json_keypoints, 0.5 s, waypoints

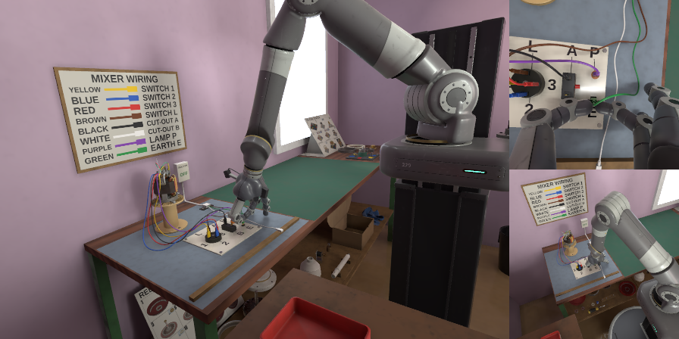R 250 -500 32, -3 -33 -94, -99 -11 7, 3, tips 0 -15 158, 30 94 176, 0 12 160, -30 94 176. Base. Camera 865 135 424, -71 -66 -25, -67 74 -7
{"arm": {"points": [253.1, -459.7, 145.1, 260.9, -498.6, 31.3, 238.3, -501.1, 32.9], "thumb": [0.0, -14.6, 157.9], "index": [30.3, 94.5, 175.9], "middle": [0.0, 11.6, 160.4], "ring": [-30.3, 94.5, 176.0]}, "base": [0.0, 0.0, 0.000]}

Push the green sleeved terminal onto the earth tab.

{"arm": {"points": [253.3, -482.1, 150.9, 258.8, -498.6, 31.8, 238.9, -500.8, 32.9], "thumb": [0.0, -7.5, 153.5], "middle": [0.0, 0.7, 154.3], "ring": [-30.3, 94.1, 176.2]}, "base": [0.1, -0.1, 0.000]}
